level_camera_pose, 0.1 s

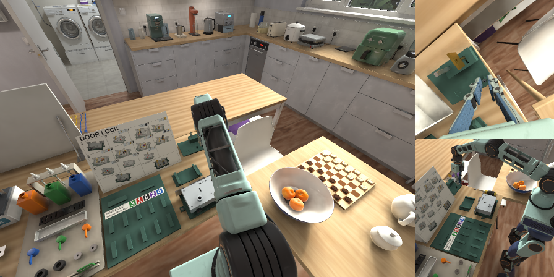R -30 726 733, 0 100 -1, 99 1 15, 18. Base. Camera 771, 0 69 73, 100 0 0
R493682433500600499599501515018 B500500500

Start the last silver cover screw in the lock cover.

R492682433
